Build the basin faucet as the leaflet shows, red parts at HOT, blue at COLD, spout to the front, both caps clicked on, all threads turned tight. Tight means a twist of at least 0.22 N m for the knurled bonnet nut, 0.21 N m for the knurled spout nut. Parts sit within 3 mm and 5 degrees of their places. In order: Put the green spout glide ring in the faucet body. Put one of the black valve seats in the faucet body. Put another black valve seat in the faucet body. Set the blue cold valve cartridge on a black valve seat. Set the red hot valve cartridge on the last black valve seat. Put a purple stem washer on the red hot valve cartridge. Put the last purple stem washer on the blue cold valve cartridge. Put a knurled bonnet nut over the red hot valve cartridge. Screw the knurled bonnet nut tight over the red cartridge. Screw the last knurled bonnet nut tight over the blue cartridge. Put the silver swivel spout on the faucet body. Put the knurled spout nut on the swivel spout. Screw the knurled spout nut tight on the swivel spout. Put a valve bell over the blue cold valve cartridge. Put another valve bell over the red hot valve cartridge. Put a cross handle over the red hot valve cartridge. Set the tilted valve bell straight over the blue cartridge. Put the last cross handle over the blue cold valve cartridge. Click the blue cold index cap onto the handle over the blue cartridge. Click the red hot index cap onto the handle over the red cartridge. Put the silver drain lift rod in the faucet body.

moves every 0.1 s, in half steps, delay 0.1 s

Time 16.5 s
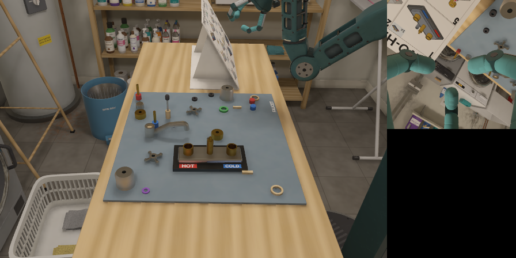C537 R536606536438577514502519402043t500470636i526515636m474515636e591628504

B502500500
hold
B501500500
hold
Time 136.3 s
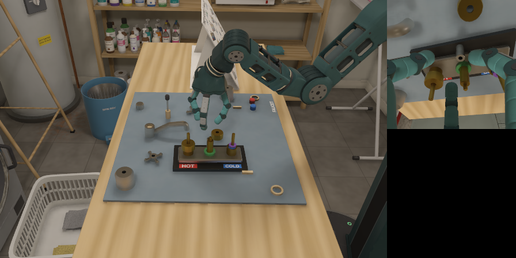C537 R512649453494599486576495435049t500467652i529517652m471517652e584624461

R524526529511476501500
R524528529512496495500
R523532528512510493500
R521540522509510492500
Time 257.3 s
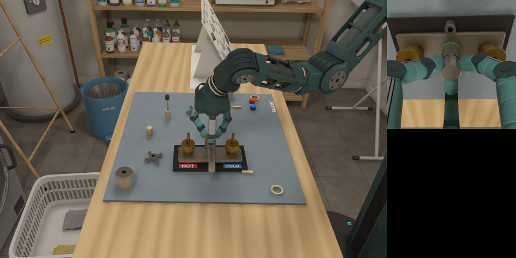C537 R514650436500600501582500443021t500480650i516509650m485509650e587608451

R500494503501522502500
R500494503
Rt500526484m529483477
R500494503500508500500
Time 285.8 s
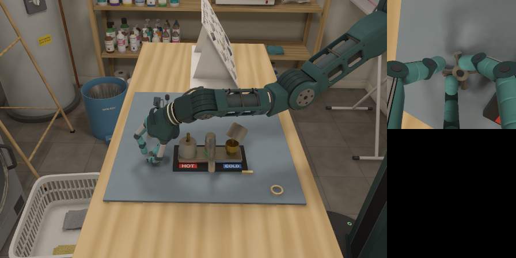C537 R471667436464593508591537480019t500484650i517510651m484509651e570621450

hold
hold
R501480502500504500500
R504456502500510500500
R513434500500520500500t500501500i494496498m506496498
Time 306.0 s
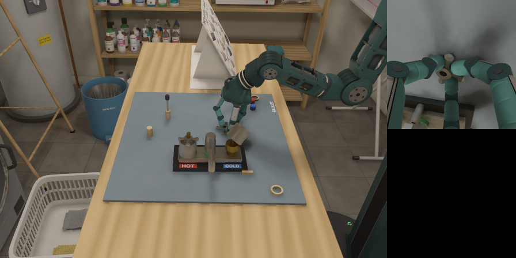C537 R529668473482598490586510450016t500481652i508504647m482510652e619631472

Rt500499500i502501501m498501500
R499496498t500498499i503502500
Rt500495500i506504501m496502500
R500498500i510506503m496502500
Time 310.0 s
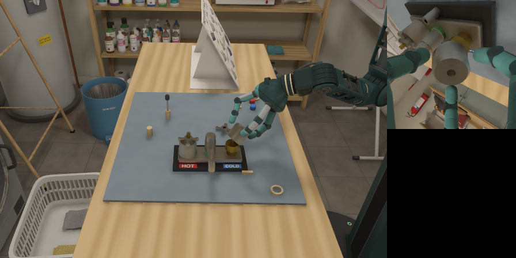C537 R536647440438572469567529432061t500461652i534519652m466520652e639633474

R500500500t500501500i498499500m502499500
Rt500505499i492496498m508496498
Rt500510496i487493495m513492495
R500500500499500498500t500515495i483490493m517490493
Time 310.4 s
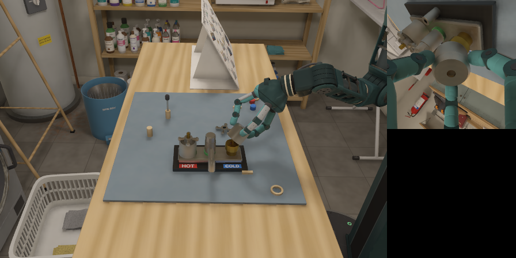C537 R536647440438572469567529432045t500469652i526515652m473515652e639633474

hold
hold
R507490505t500512496
R514480507
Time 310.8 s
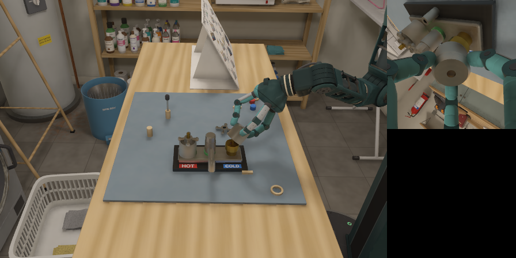C537 R536647440438572469567528432044t500470652i526515652m474515651e639633474

R509478505503500497500
R504480502506500492500
R495480497510500484500
R486480493511500475500
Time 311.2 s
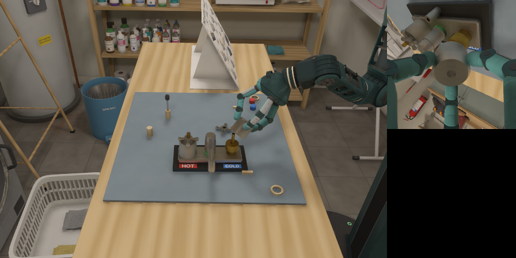C537 R538642441441576472568527432044t500470652i526515652m474515651e638633473

R482480491514500470500
R482480491516500469500
R483482488516500469500
R483484488517500468500
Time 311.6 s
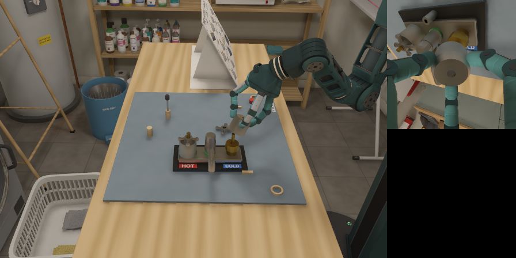C537 R535639440460589480573519435044t500470652i526515652m474515651e620631465

R482488491517500468500
R482490491514500467500
R481492490516500469500
R481494490515500472500
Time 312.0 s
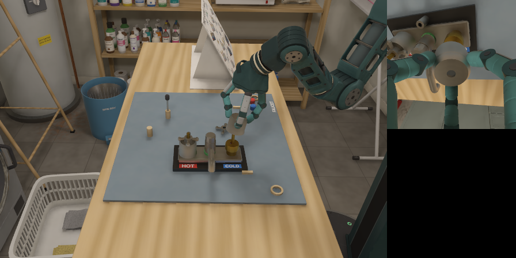C537 R531636438487599494577506437044t500470652i526515652m474515651e599621453

R485498492512500477500
R491498495507500484500
R496498498504500492500
hold
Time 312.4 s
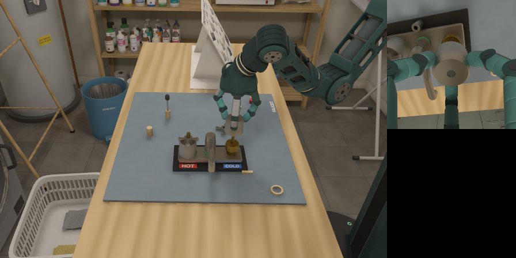C537 R529636436500600500577500437044t500470652i526515651m474515651e592617450

hold
hold
R500514500
R500528500
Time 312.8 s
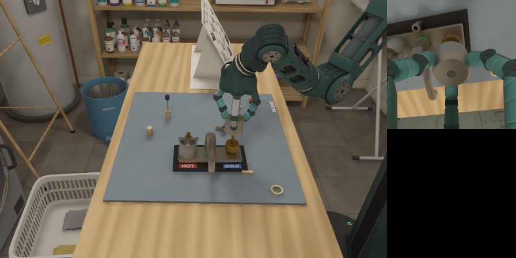C537 R529636436500600500578500437044t500470652i526515651m474515651e591616450

R501532502
R501532502
R500532500
R500532500
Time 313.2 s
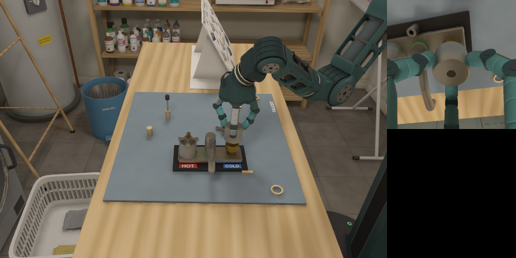C537 R529644437500600500577500437044t500470652i526515651m474515651e594618451

R500526500
R500522500
R500524500
R500528500
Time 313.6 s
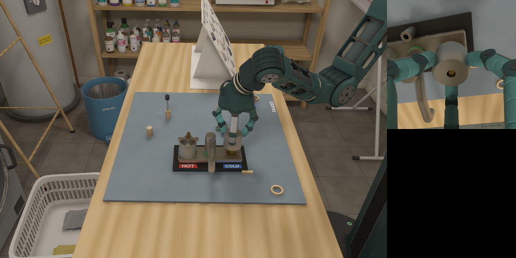C537 R529650436500600500578500437044t500470652i526515651m474515651e596620452

R500528500
R500528500t500509497i489493496m511494496
R500520500t500503499i496498499m504498499
R501510502t500499500i501500500m499500500
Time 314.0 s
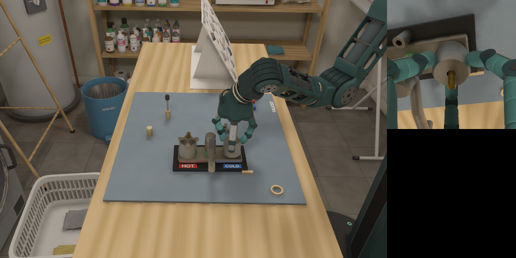C537 R529656436500600500577500437044t500469652i526515652m474515651e598621453

R500502500t500499500
Rt500498500i502501500m499501500
Rt500498500i502501500m498501500
Rt500495500i505503500m495503500
hold
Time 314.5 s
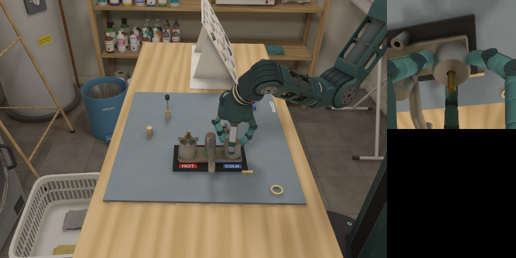C537 R529656436500600500578500437049t500467652i528516652m472516652e598621453

Rt500496500
R501496502
R501476502m499501501
R500452500
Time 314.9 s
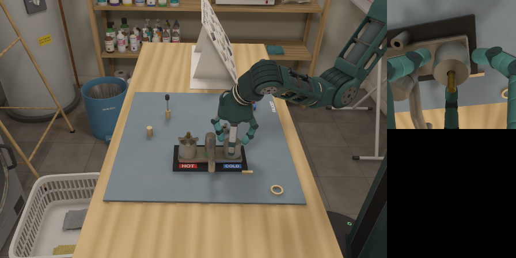C537 R529656437500600500578500437059t500462652i533519652m468519652e598621453

R499438498i501500501
R500438503
R501444523500496497500
R501456548500490497500t500502501i498499500m503498500
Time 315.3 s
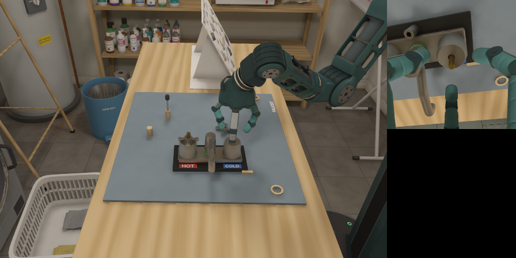C537 R529644437499600500578501437060t500462652i533519653m467519653e595619452

R500492572500490500500t500507501i493496500m508496500
R499532589500492500500t500502500i498499499m502499499
R500550594500492500500t500505499i492496498m507496498
R500554591500492500500t500503500i498499500m502499500
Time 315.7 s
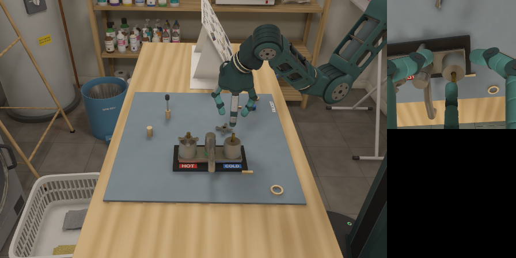C537 R529642451500600500582500442051t500466653i529517653m471517653e596621459

R499560584500492500500t500505500i497498500m503498500
R499562574500492500500t500504500i497498501m502499501
R501558548500492503500t500504499i495497499m504497499
R502548524501492502500t500508497i489494496m511494496
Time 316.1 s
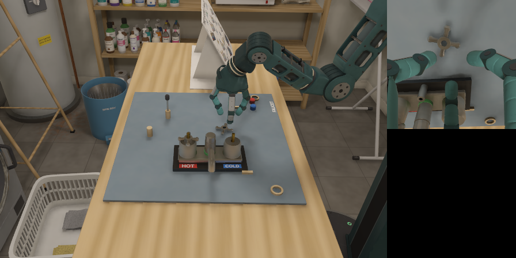C537 R529655470501600500585499448043t500470652i526515652m474515652e603626468

R500528510t500501500i499499500m501499500
Rt500504499i495497498m505497498
R499500498498500501500t500497502i505503503m495503503
Ri504502502m496502502
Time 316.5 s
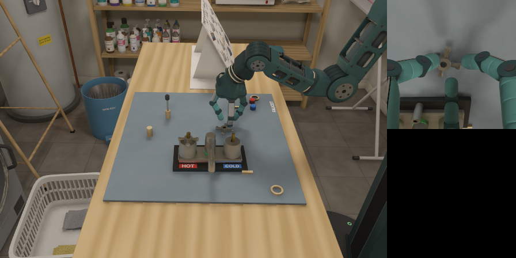C537 R529662473500600500587500451032t500475651i520512651m480512651e606627470

hold
hold
R502506499503504500500
R502512499503506500500
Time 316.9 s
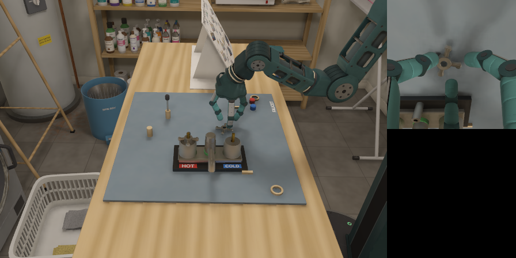C537 R529662473500600499587500451038t500473653i524514653m476514653e606627470

R502514499
R500516500500502500500
R500520500
R500522500t500503500i497498500m503498500
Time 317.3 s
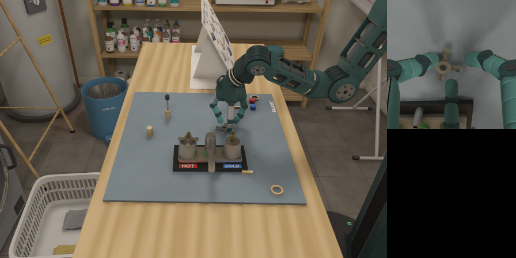C537 R529665473500600501585500448038t500473653i524514653m476514653e607628470

R500516500t500505500i495497500m505497500
R499506498t500505500
Rt500505500i495497500m505497500
R497498500t500501499i498499499m501499499
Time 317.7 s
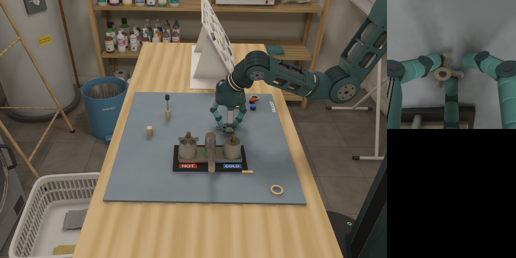C537 R529668473500600500585500448030t500477653i520512653m480512653e608628470

R497498500t500504498i494497497m506497497
R497500500t500506497i492496496m508495496
R499500498t500504499i496498498m505497498
Ri499499500m503498499
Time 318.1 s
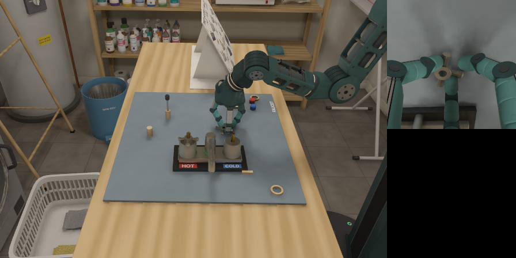C537 R529668473500600500585500448021t500479652i515508650m483510651e607628470

hold
hold
R501478494500498500500t500504499i499499500m505497499
R500454484500496500500m505497498
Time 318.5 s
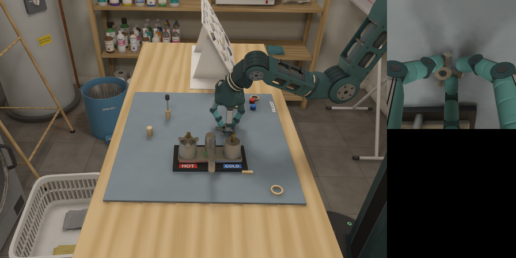C537 R529668473500600501585500448020t500480652i513508650m483510652e607628470

R501438463500492500500
R504432442500486500500t500506498i498499499m506496497
R505432431499482498500i497498499m507495497
R504434429499482498500t500507497i496498498m508495496
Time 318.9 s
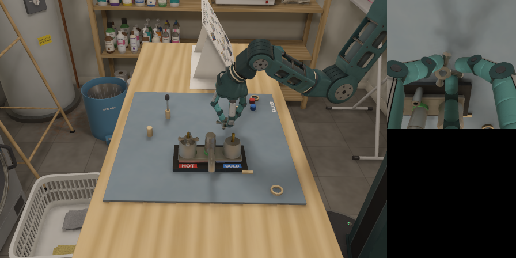C537 R529656465500600501589501454019t500480652i512507650m483510652e604626467

R504434429499482498500t500508497i496498498m510494496
R504434429500482500500t500508496i497498498m510494495
R504446427500482500500m510494495
R504464429499484498500m510494495
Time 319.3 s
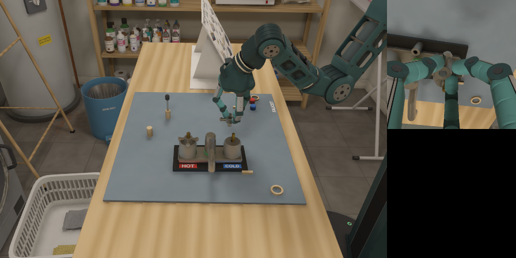C537 R530641449500600500594500466015t500481652i508505648m484510652e598622460

R503500453499488498500
R502528480
R502524496
hold
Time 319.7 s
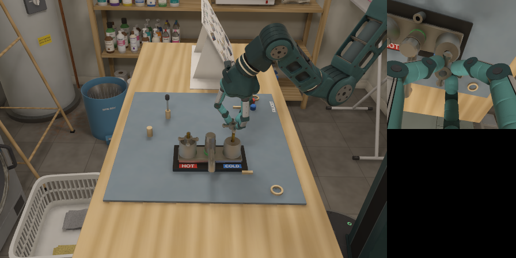C537 R531640438500600501597500475014t500481652i507504647m484510652e597621455

R500500500498500501500
hold
R500500500
R501504502497500500500
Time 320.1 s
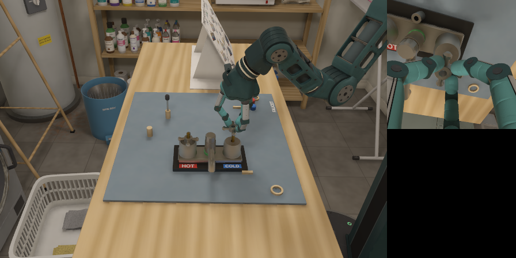C537 R531641438500600500597500475014t500481652i507504647m484510652e597621456

R505508503496500501500
R505510503
R501512502
R500516500
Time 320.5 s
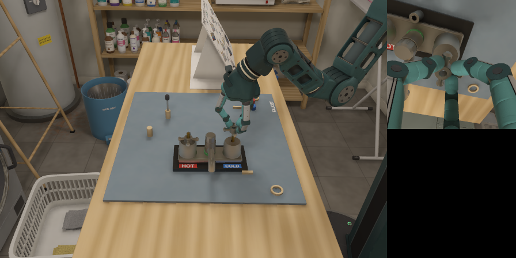C537 R532643439499600498597500475014t500481652i507504647m484510652e599622457

R500520500
R500530500
R500536500t500506498m508495496
R500526500t500502499m503498499
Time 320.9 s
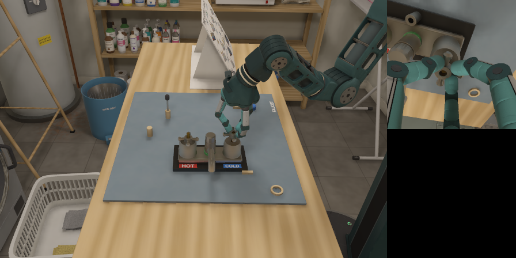C537 R531647439500600498597500475014t500481652i507504647m484510652e601623458

R500512500t500499500i501500500m499500500
R501504502t500499500i501501500m499501500
Rt500498500i502501500m498501500
R501502502t500498500i503502501m498501500
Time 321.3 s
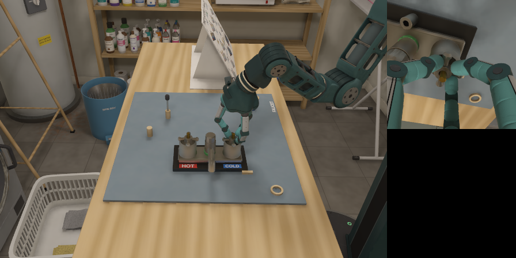C537 R532651439499600498597500475017t500479652i507504647m482510652e602624458

Rt500497500m498501500
Rm498501500
Rt500499500i502501500
R500494500i507504502
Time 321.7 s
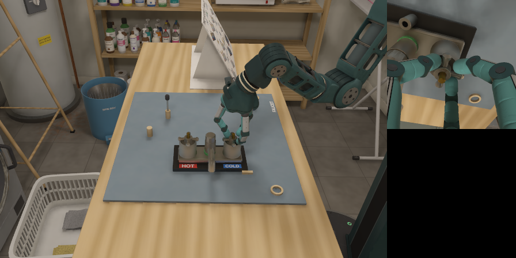C537 R532651439500600498597500475023t500476652i510506648m480512652e603625458

R500474500i509505503
R501454504i508505503
R508456525499504498500t500499500i506503502
R517472548499508498500t500500501i503502502
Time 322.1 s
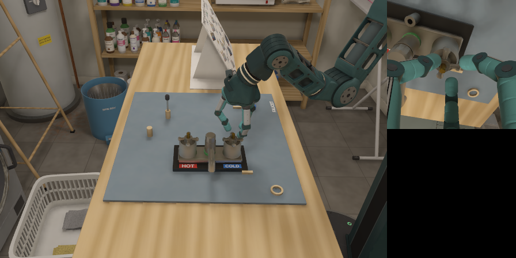C537 R532644440499600498597500475030t500476652i518511651m479512652e601623458

R526496575502512499500
R532516595502516499500
R535526601502520499500
R535528601503522500500
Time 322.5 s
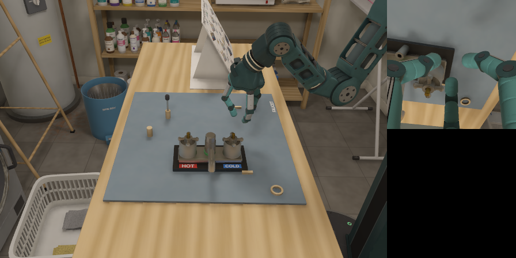C537 R538645457500600498593499464031t500476653i521512653m479512652e604626464

R533528600503524500500
R533528600502524499500
R533528600502526499500
R533528600503526500500
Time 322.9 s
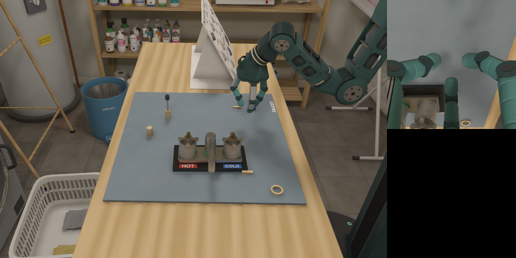C537 R546651480500600498585499448031t500476653i521512653m479512652e614630472

R535528598503526500500
R533530592502526499500
R524532566502520499500
R515532540502512499500
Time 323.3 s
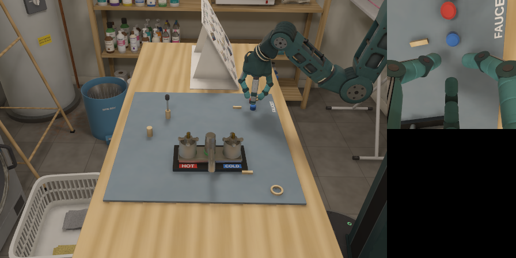C537 R553657500500600499574499432031t500476653i521512653m479512652e622632476

R505522519
hold
hold
hold
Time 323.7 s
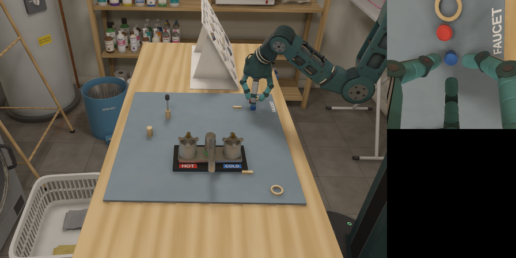C537 R554661504500600499571499430031t500476653i521512653m479512652e624632477

hold
R499506498501500502500
R499514498503498500500
R499516498
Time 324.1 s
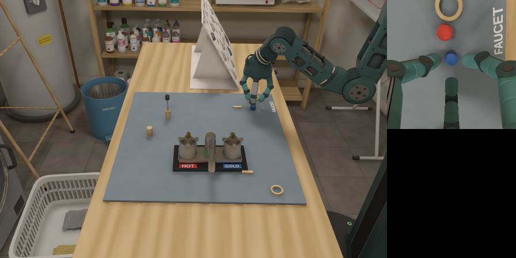C537 R554662504500600500571500430031t500476653i521512653m479512652e624632476

R500516500
R500520500
R500522500t500504499i497499500m502499500
R502514499t500506499i493496500m507496500
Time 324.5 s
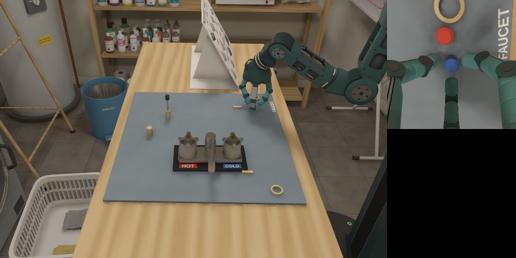C537 R554666504500600500572500430031t500476653i521512653m479512652e626632476

R500506500t500506500m509495500
R500500500501502502500t500505500m505497500
Rt500505500i496497500m504498500
R500500500t500502499i496498498m504498498
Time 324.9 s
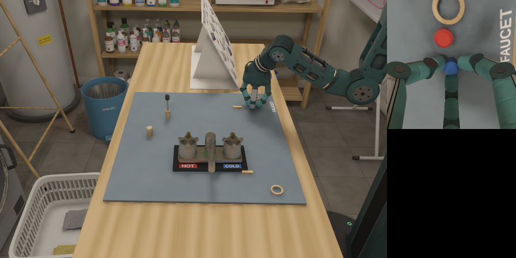C537 R554667504500600501571501430019t500482653i516509653m485509653e627632476

Rt500505497i491495495m509495495
Rt500509495i487493492m513492492
hold
R499496498
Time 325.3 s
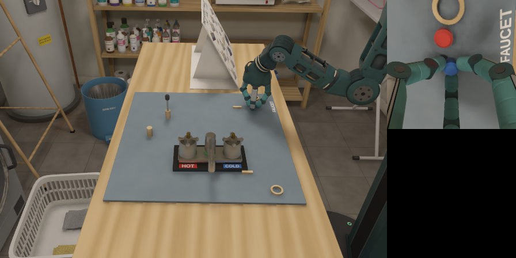C537 R554668504500600501571501430016t500483652i514508652m486508652e627632476

R495478488500496500500i489494494
R491460474500492500500
R481456448499486498500
R470458423499480498500
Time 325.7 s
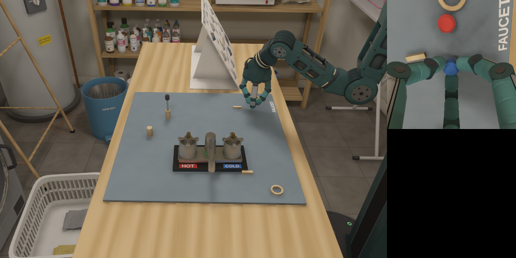C537 R552661498500600501575501434016t500483652i514508652m486508652e624632475

R466462409500476500500
R466464406498476501500
R467466408497476500500
R466464409499476498500
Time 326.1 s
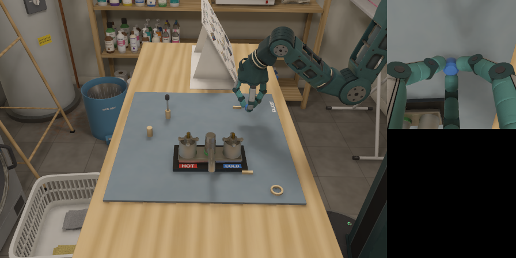C537 R545653480499600501585501447016t500483652i514508652m486508652e618631473

R466464409499478498500
R465466407497480500500
R465466407497482500500
R466464409500482500500
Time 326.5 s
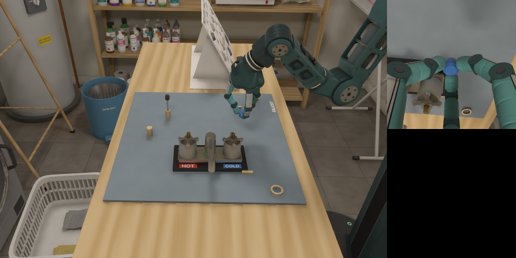C537 R537646459500600500592500462016t500483652i514508652m486508652e607627466

R467466410498484501500
R469472416497486500500
R476490437499490498500
R485506460500494500500
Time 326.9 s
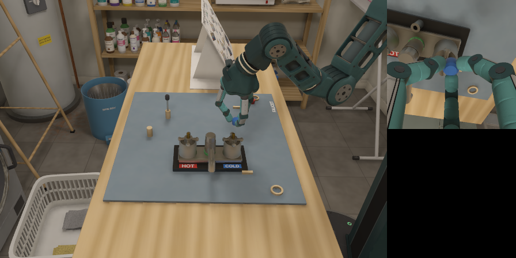C537 R530639440500600500596500473016t500483652i514508652m486508652e597621457

R493508482498496501500
hold
R501500502
hold
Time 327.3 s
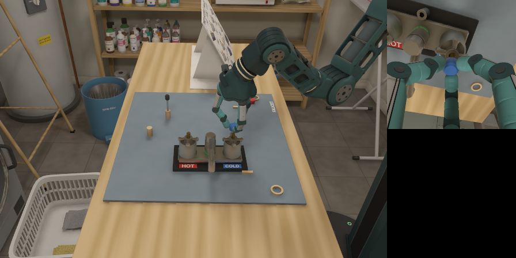C537 R529640437500600500597500475016t500483652i514508652m486508652e596620454

hold
R502504499500500503500
R504508499
R504510499
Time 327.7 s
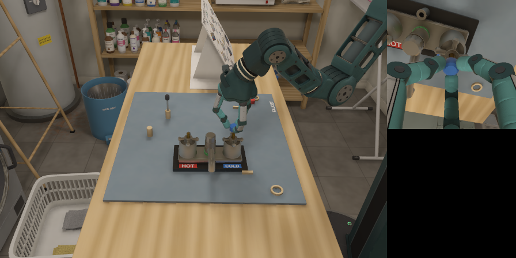C537 R529641436499600500597501475016t500483652i514508652m486508652e596620455

R502512499
R500516500t500510495m511492493
R500518500m511492493
R500514500i490494495m511492494
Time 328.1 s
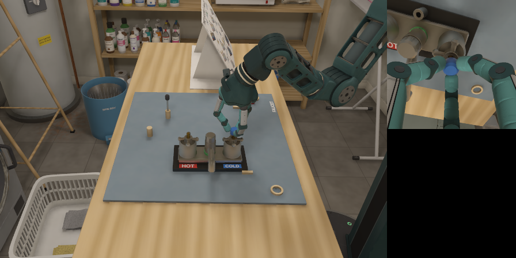C537 R530644436499600500597501475016t500483652i514508652m486508652e598622455

R500510500t500509496m511492494
R501508502m511492494
R501506502m512492493
R500504500m512492493
